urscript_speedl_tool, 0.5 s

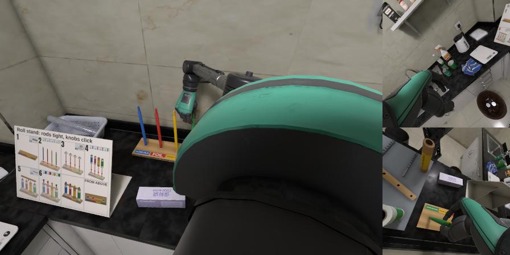R 6 483 669, 17 94 30, -46 35 -82, 3, tips 15 33 124, 16 59 125, 6 44 71, -10 40 63, -21 39 57. L -479 254 -180, 1 100 -1, 95 -1 -32, 30, tips 15 -24 125, 24 -69 126, 6 -69 126, -10 -41 66, -21 -39 59. Base. Head -63 38. Camera 1507, 0 62 78, 100 0 0

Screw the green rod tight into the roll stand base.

speedl(in_tool([-0.002, -0.001, 0.001, -0.01, 0.72, 1.99]), a=5) # right
rq_move(255) # right
set_thumb([0.000, 0.003, 0.000]) # right
set_index([0.000, 0.000, 0.000]) # right
set_middle([0.000, 0.001, -0.009]) # right
set_ring([0.000, 0.001, -0.009]) # right
set_little([-0.001, 0.002, -0.006]) # right
speedl(in_tool([0.000, 0.000, 0.000, 0.00, 0.00, 0.00]), a=5) # left
rq_move(176) # left
set_thumb([0.000, 0.000, 0.000]) # left
set_index([0.000, 0.000, 0.000]) # left
set_middle([0.000, 0.000, 0.000]) # left
set_ring([0.000, 0.000, 0.000]) # left
set_little([0.000, 0.000, 0.000]) # left
set_base([0.000, 0.000, 0.000])
set_head([0.00, 0.00])
